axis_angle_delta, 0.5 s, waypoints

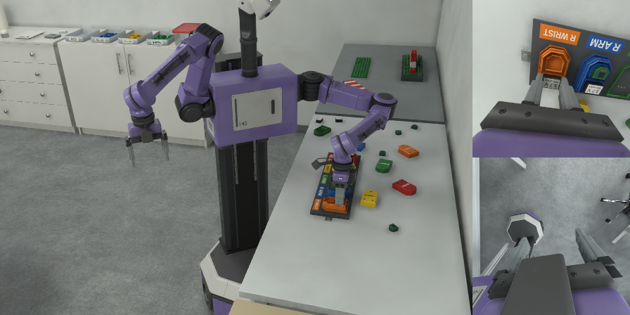R 372 -445 1069, 0 0 -100, 0 -100 0, 94. L 477 175 835, 0 0 -100, -82 58 0, 33. Base. Camera 1707 -543 1778, -84 24 -48, 30 95 -5

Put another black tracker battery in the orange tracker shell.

right position: 0.0 0.0 -0.1
left position: 0.0 0.1 -0.5; rotation: -0.40 0.20 0.89 0.4; gripper: 4.3
base: 0.0 0.0 0.0
